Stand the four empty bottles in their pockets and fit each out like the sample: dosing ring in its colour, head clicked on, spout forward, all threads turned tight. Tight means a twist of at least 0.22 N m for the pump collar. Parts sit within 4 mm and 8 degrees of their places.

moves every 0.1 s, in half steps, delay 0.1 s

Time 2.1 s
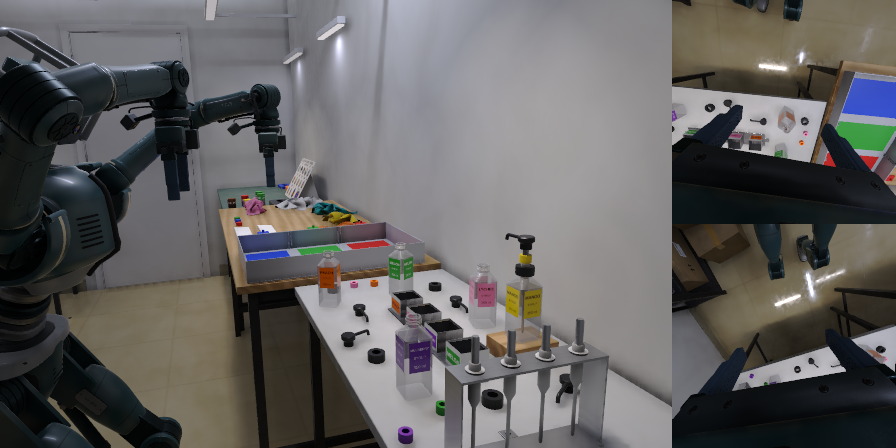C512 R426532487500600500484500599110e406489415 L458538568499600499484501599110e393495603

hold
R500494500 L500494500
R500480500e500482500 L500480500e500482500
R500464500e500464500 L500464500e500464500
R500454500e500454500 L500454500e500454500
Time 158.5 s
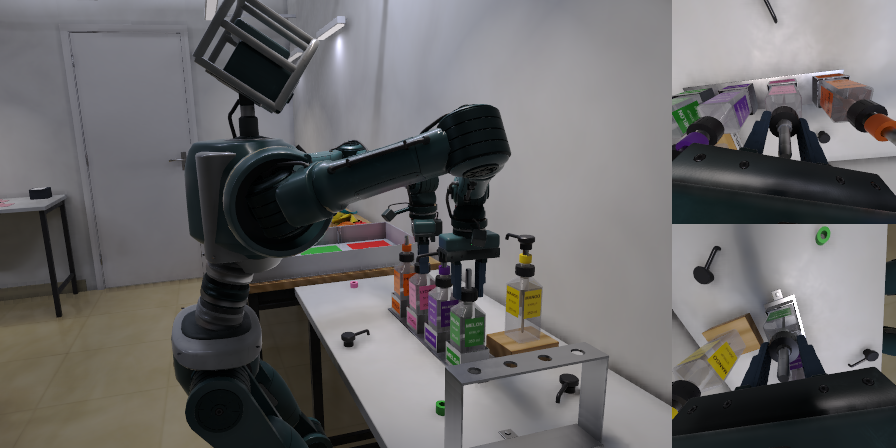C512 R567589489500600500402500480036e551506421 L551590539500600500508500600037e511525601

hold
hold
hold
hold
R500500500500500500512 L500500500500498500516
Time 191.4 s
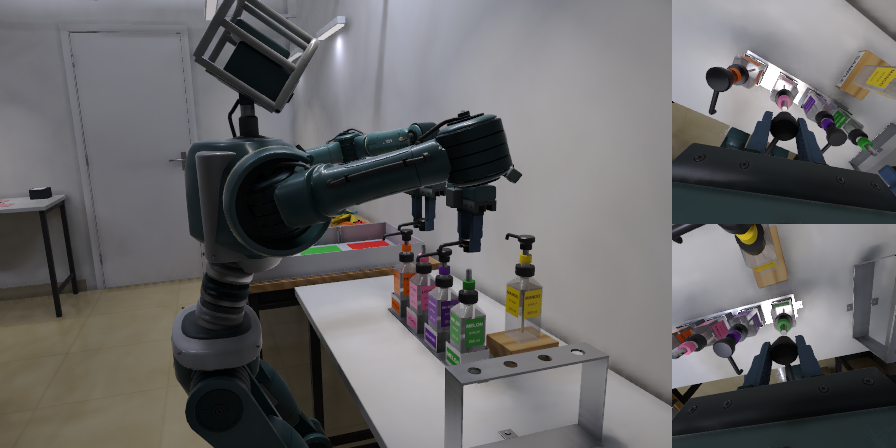C512 R567564489500600500528500404033e549509416 L552564539499600500552500415033e510519600

hold
L500500500
hold
hold
L496520498500498500500
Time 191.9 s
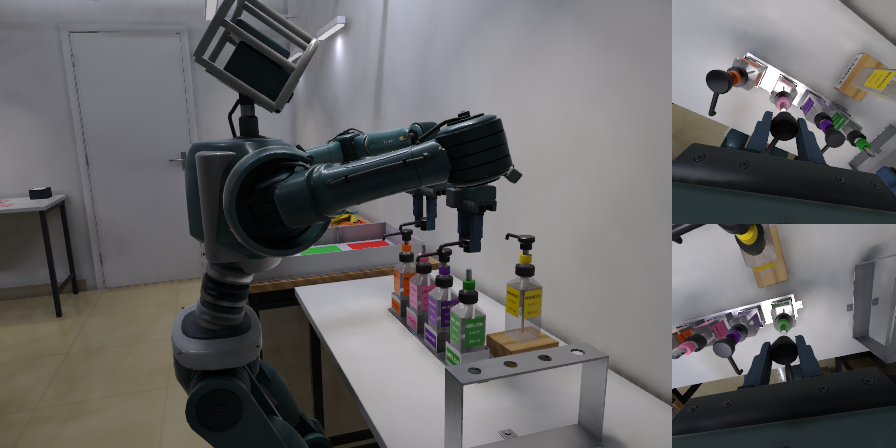C512 R567564489500600500528500404033e549509416 L553564539500600500552500415033e511518600

L495540497
L496544498
L498538499
L500528500
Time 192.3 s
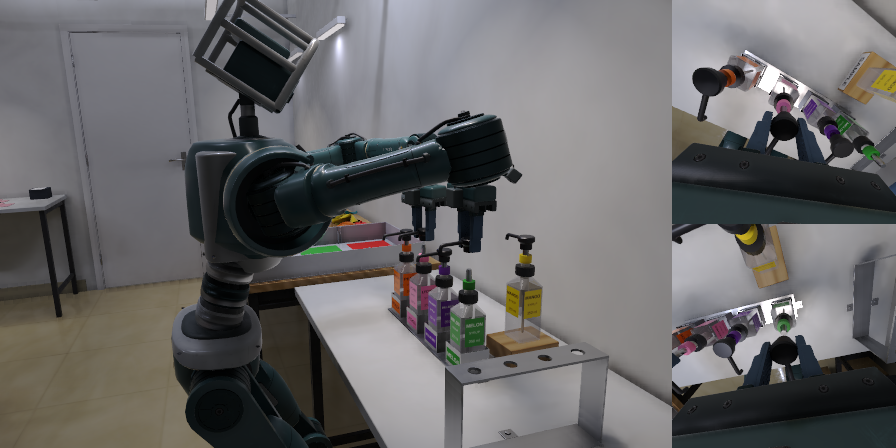C512 R567564489500600500528500404033e549509416 L552571539500600500553500415033e511521601

L500520500
L500516500
L499518502
L499522502
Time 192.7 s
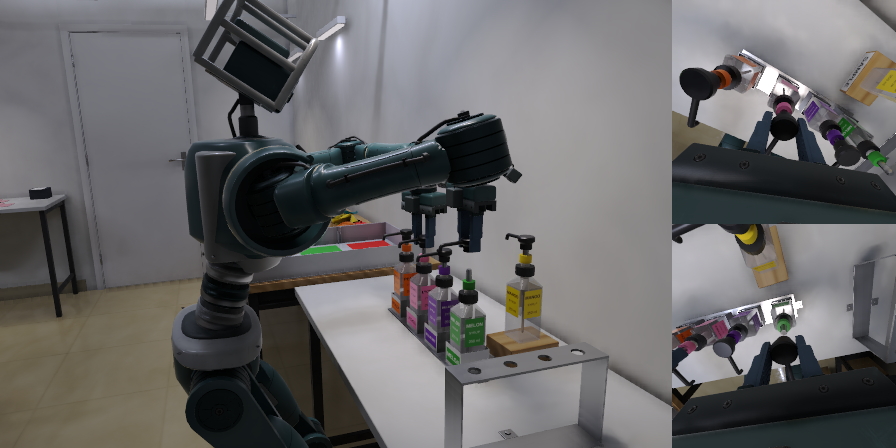C512 R567564489500600500528500404033e549509416 L552575539500600500553500415033e511524601

R502500501 L499524502
L499524502
hold
hold
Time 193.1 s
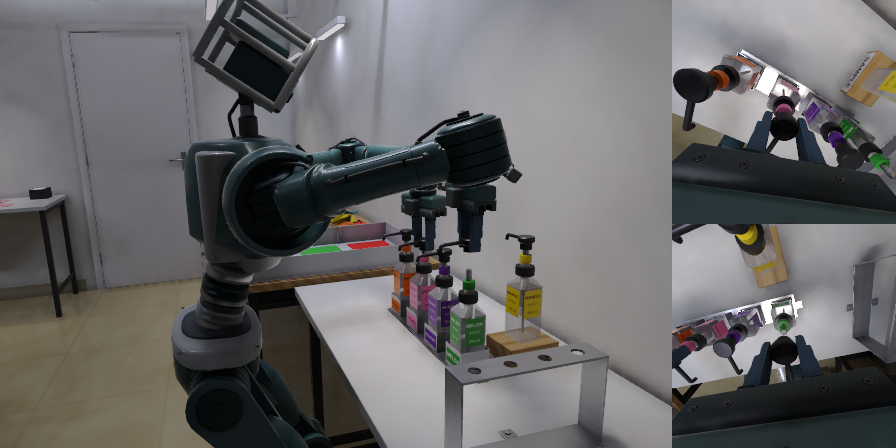C512 R567564489500600500528500404033e549509416 L552577539501600500553500415033e511525601

L499508502501498503515
R502504501 L499500502
R502522501 L500486500
R500538500 L499468502498500499534
R500542500 L490450515
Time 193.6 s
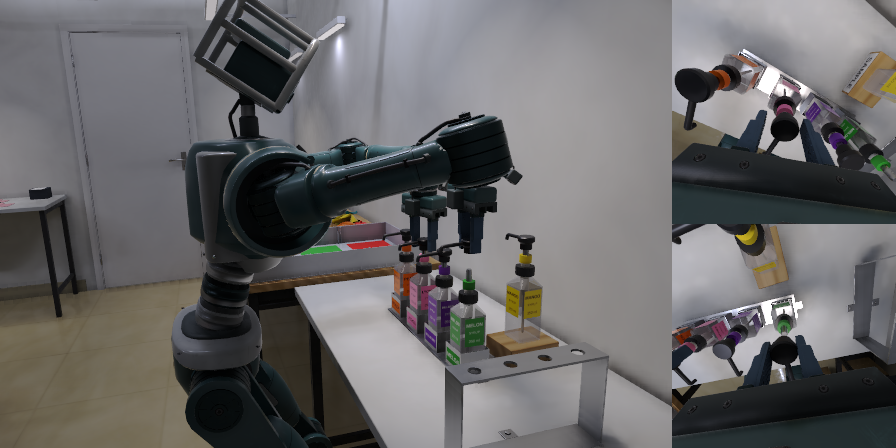C512 R567566489500600499528500404033e550510416 L552576539500600501554501416048e511524601

R500536500e501508498 L480434535
R500528500 L464440563
R499520502 L453456586
R499518502 L447470599
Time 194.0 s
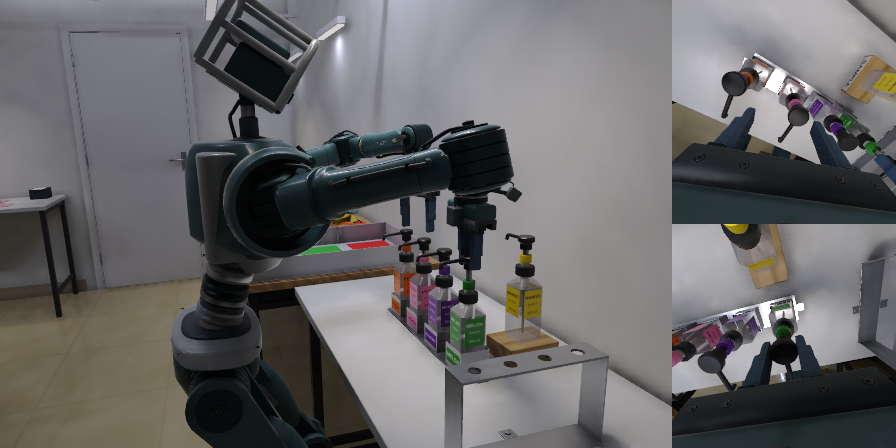C512 R567573489500600500528500404033e550512416 L548564546500600500554500416078e505519607

R500520500500502500500 L444478599
R501524498 L443482601
R500526500 L443484601
R500524500 L444488604e399502546
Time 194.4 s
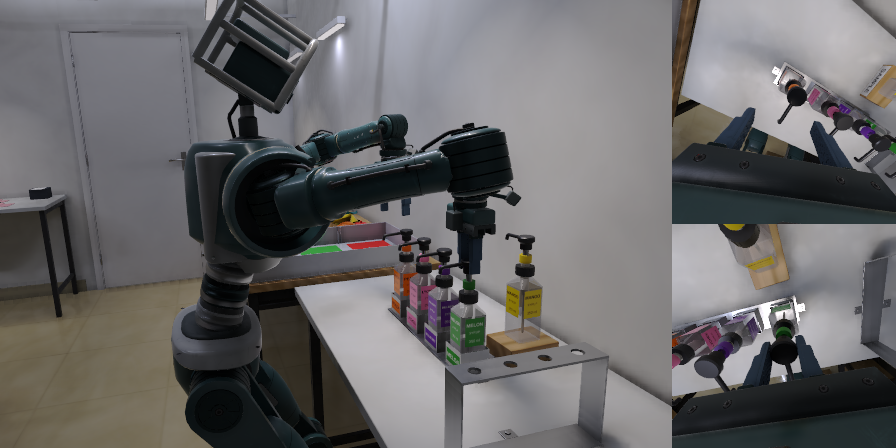C512 R567575489500600500527500404033e550513416 L536559567501600499554499416078e487520622

L445490602
L447494597
L454500589
L465508570
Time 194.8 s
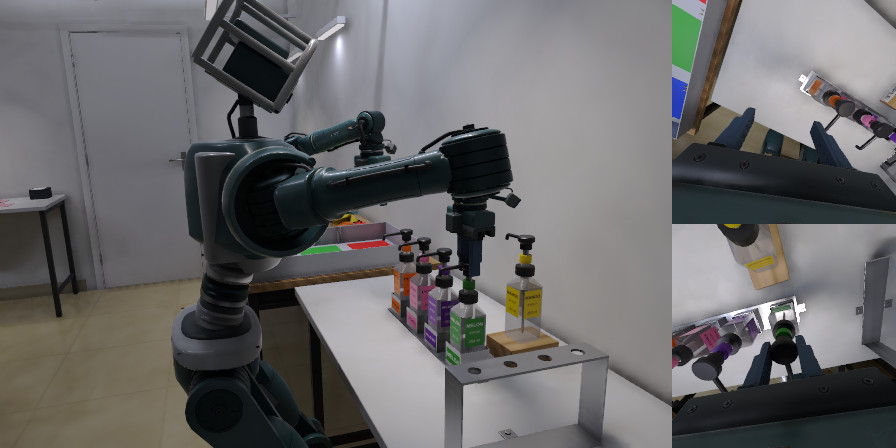C512 R567576489501600500527500404033e551514416 L524556588501600499553499416078e465522630

L477512547
L489510521
L498504508502500501500
hold
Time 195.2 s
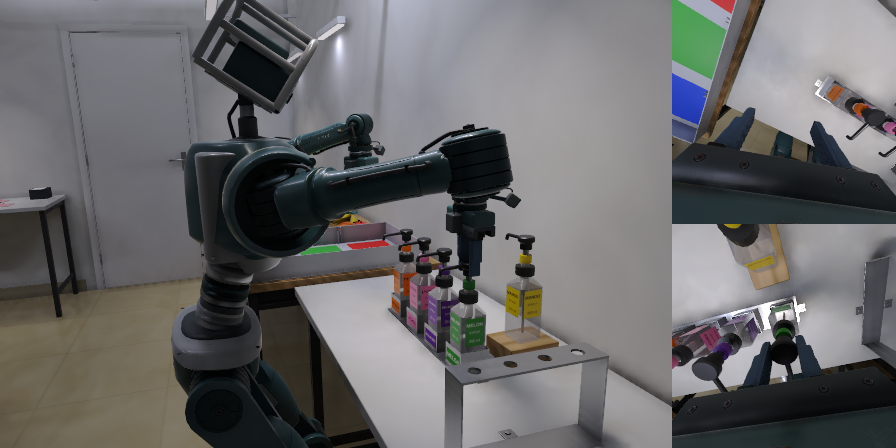C512 R567576489501600500527500404033e551514416 L518558598501600499553499415078e454524632

hold
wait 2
L504500500
L506502501
L506502501
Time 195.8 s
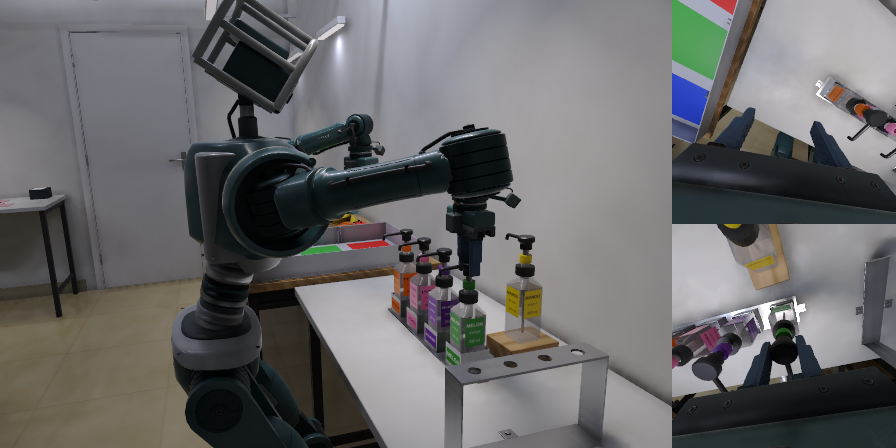C512 R567576489500600500527500404033e551514416 L518558599500600500553500415078e454524632

hold
hold
R500510500499500502515
R500502500
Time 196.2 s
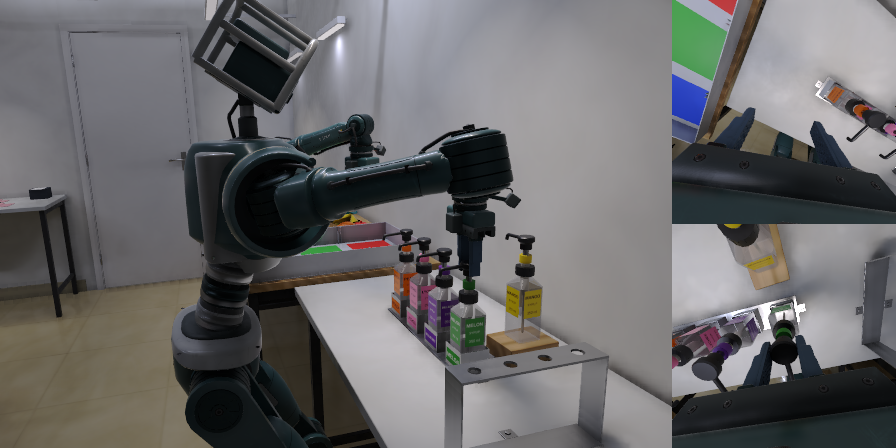C512 R567576489500600500527500404033e551514416 L518558599500600500553500415078e455524632

R502482501
R500464496501500498531
R498448477
R495436455
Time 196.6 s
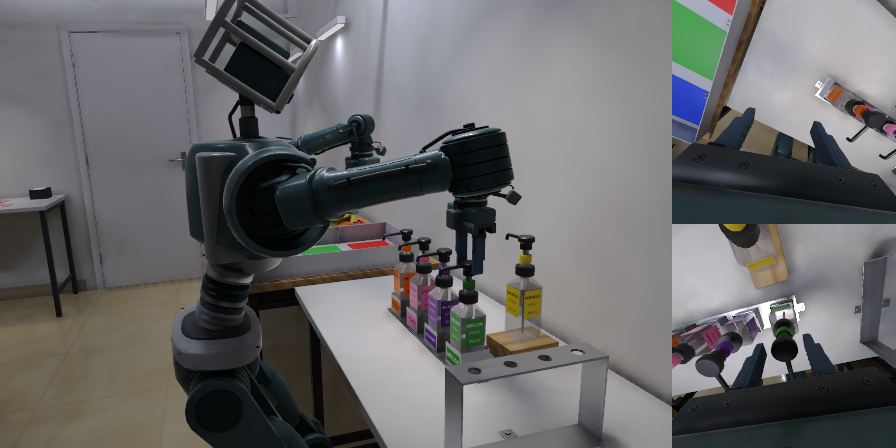C512 R567573489500600500527500404056e550513415 L518558599500600500553500415078e455524632

R494442423
R493458398
R492470386
R491476384499500502500e435516416
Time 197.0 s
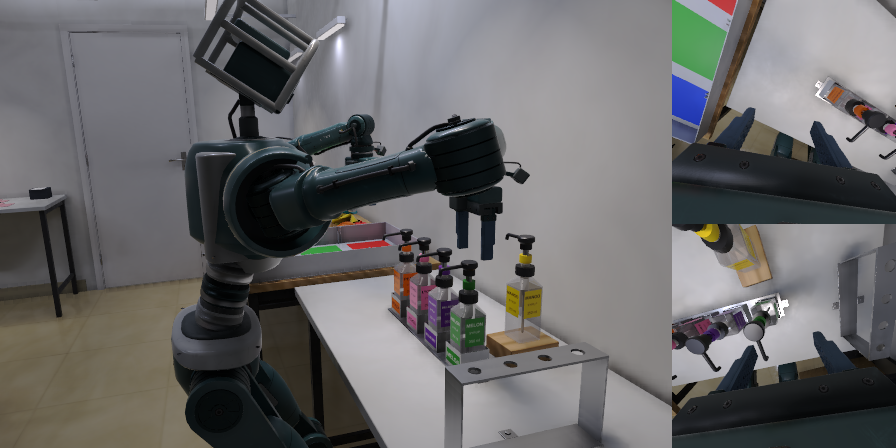C512 R566562474501600500527500404078e542511402 L519558599500600500553500415078e455524632

R492480386e430520421
R493486394e435526434
R493498416e446526451
R495504442
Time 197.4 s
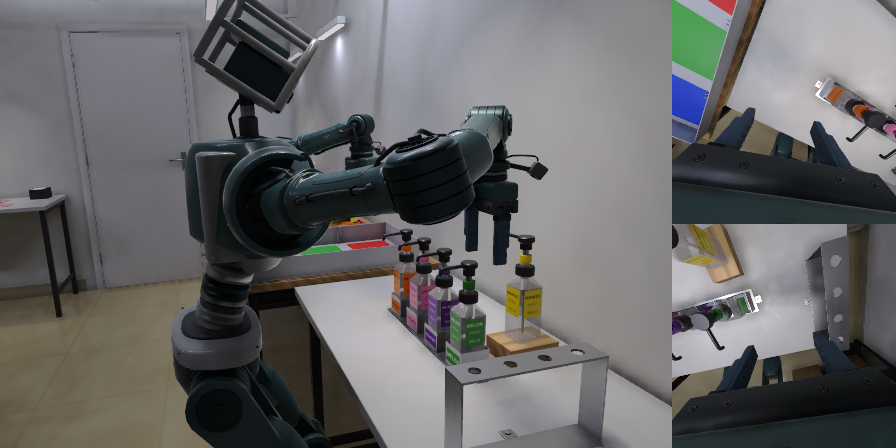C512 R564557451500600500527500404078e528516385 L518558599500600500553500415078e455524632

R498504472
R500502491
hold
hold
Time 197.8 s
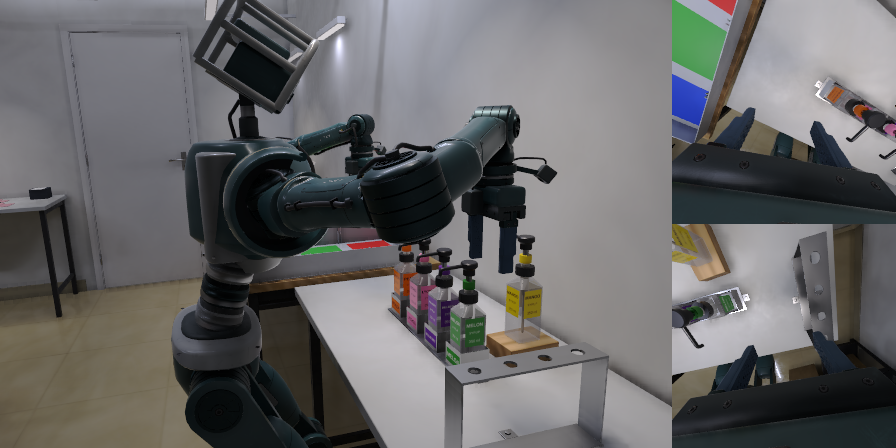C512 R564558443500600500527500404078e523518381 L519558599500600500553500415078e455524632

hold
hold
hold
hold
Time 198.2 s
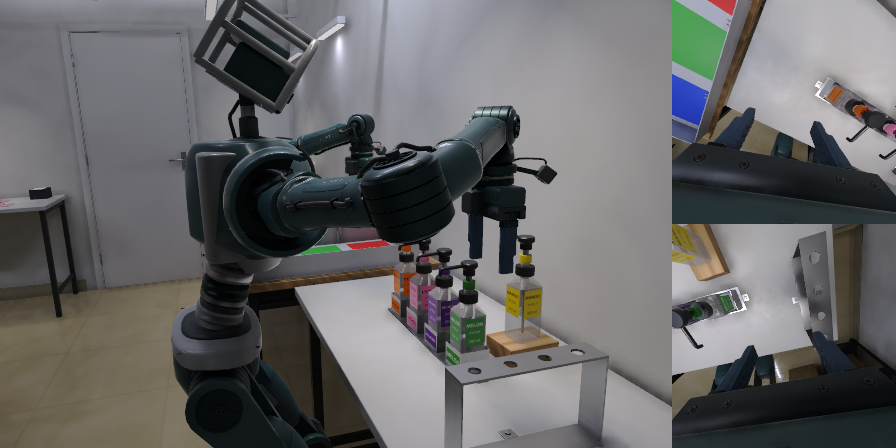C512 R564558443500600500527500404078e523518381 L519558599500600500553500415078e455524632

hold
hold
hold
hold
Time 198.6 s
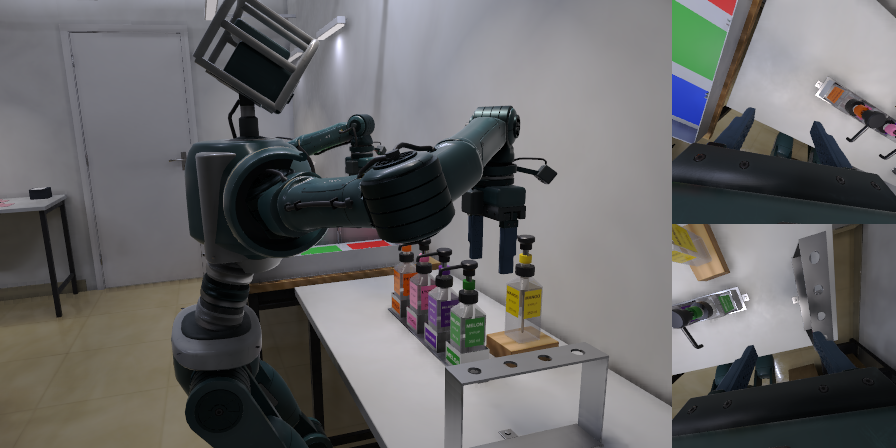C512 R564558443500600500527500404078e523518381 L519558599500600500553500415078e455524632

done
